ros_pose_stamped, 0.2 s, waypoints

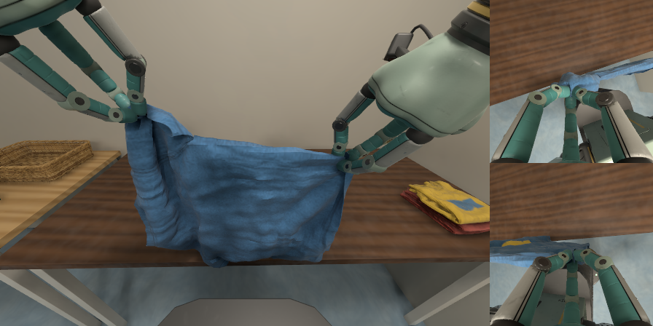R 327 -151 1183, 42 21 -88, -51 -75 -42, 1, tips 0 -6 148, 7 7 148, -8 7 149. L 326 147 1255, 42 -20 -88, 16 -94 29, 1, tips 0 8 147, 9 -5 146, -5 -5 147. Base. Head 0 32. Camera 112 0 1305, 85 0 -53, 0 -100 0
right_pose: {position: {x: 0.3270, y: -0.1512, z: 1.1831}, orientation: {x: -0.920, y: 0.309, z: -0.170, w: 0.171}}
right_gripper: {position: 0.0012}
right_thumb: {thumb_x: 0.0000, thumb_y: -0.0056, thumb_z: 0.1483}
right_index: {index_x: 0.0070, index_y: 0.0065, index_z: 0.1476}
right_middle: {middle_x: -0.0083, middle_y: 0.0066, middle_z: 0.1485}
left_pose: {position: {x: 0.3258, y: 0.1466, z: 1.2552}, orientation: {x: 0.965, y: 0.108, z: 0.204, w: 0.126}}
left_gripper: {position: 0.0007}
left_thumb: {thumb_x: 0.0000, thumb_y: 0.0082, thumb_z: 0.1468}
left_index: {index_x: 0.0086, index_y: -0.0047, index_z: 0.1459}
left_middle: {middle_x: -0.0054, middle_y: -0.0045, middle_z: 0.1474}
base: {forward: 0.0000, left: 0.0000, turn_left: 0.000}
head: {pan: -0.001, tilt: 0.559}

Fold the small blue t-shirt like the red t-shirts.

right_pose: {position: {x: 0.3170, y: -0.1512, z: 1.1031}, orientation: {x: -0.929, y: 0.318, z: -0.113, w: 0.149}}
right_gripper: {position: 0.0525}
right_thumb: {thumb_x: 0.0000, thumb_y: 0.0306, thumb_z: 0.1207}
right_index: {index_x: -0.0300, index_y: -0.0175, index_z: 0.1085}
right_middle: {middle_x: 0.0323, middle_y: -0.0190, middle_z: 0.1069}
left_pose: {position: {x: 0.3158, y: 0.1467, z: 1.1652}, orientation: {x: 0.975, y: 0.120, z: 0.145, w: 0.118}}
left_gripper: {position: 0.0456}
left_thumb: {thumb_x: 0.0000, thumb_y: -0.0243, thumb_z: 0.1224}
left_index: {index_x: -0.0269, index_y: 0.0157, index_z: 0.1113}
left_middle: {middle_x: 0.0320, middle_y: 0.0188, middle_z: 0.1072}
head: {pan: -0.001, tilt: 0.569}
